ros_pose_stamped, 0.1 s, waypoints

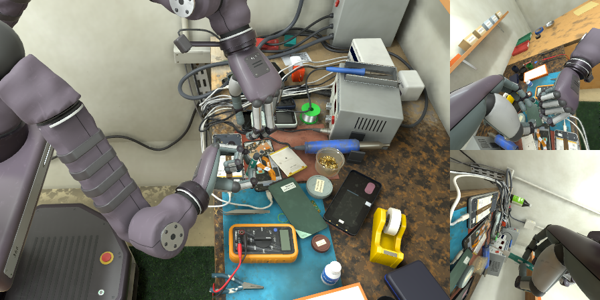R 688 -44 926, 93 27 -24, -22 95 22, 0, tips 17 29 122, 17 52 123, 7 35 69, -9 30 61, -22 34 55. L 669 -10 1009, 0 0 -100, -56 83 0, 24, tips 15 -22 139, 24 -61 141, 6 -61 140, -9 -32 70, -22 -32 62. Camera 605 -506 1549, 3 63 -78, 100 -4 1
right_pose: {position: {x: 0.6883, y: -0.0437, z: 0.9262}, orientation: {x: -0.024, y: 0.786, z: 0.156, w: 0.598}}
right_gripper: {position: 0.0000}
right_thumb: {thumb_x: 0.0167, thumb_y: 0.0293, thumb_z: 0.1215}
right_index: {index_x: 0.0173, index_y: 0.0521, index_z: 0.1232}
right_middle: {middle_x: 0.0069, middle_y: 0.0349, middle_z: 0.0690}
right_ring: {ring_x: -0.0089, ring_y: 0.0303, ring_z: 0.0607}
right_little: {little_x: -0.0224, little_y: 0.0342, little_z: 0.0549}
left_pose: {position: {x: 0.6690, y: -0.0098, z: 1.0088}, orientation: {x: -0.291, y: 0.957, z: 0.000, w: 0.001}}
left_gripper: {position: 0.0239}
left_thumb: {thumb_x: 0.0151, thumb_y: -0.0224, thumb_z: 0.1393}
left_index: {index_x: 0.0237, index_y: -0.0614, index_z: 0.1405}
left_middle: {middle_x: 0.0061, middle_y: -0.0611, middle_z: 0.1403}
left_ring: {ring_x: -0.0088, ring_y: -0.0325, ring_z: 0.0698}
left_little: {little_x: -0.0220, little_y: -0.0317, little_z: 0.0624}

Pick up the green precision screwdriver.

right_pose: {position: {x: 0.6821, y: -0.0270, z: 0.9285}, orientation: {x: -0.157, y: 0.743, z: 0.143, w: 0.635}}
right_gripper: {position: 0.0003}
right_thumb: {thumb_x: 0.0174, thumb_y: 0.0318, thumb_z: 0.1199}
right_index: {index_x: 0.0180, index_y: 0.0476, index_z: 0.1211}
right_middle: {middle_x: 0.0069, middle_y: 0.0350, middle_z: 0.0691}
right_ring: {ring_x: -0.0089, ring_y: 0.0302, ring_z: 0.0607}
left_pose: {position: {x: 0.6722, y: -0.0288, z: 1.0055}, orientation: {x: -0.261, y: 0.965, z: 0.001, w: 0.001}}
left_gripper: {position: 0.0236}
left_thumb: {thumb_x: 0.0152, thumb_y: -0.0222, thumb_z: 0.1393}
left_index: {index_x: 0.0235, index_y: -0.0617, index_z: 0.1405}
left_middle: {middle_x: 0.0063, middle_y: -0.0611, middle_z: 0.1402}
left_ring: {ring_x: -0.0082, ring_y: -0.0322, ring_z: 0.0698}
left_little: {little_x: -0.0230, little_y: -0.0314, little_z: 0.0625}
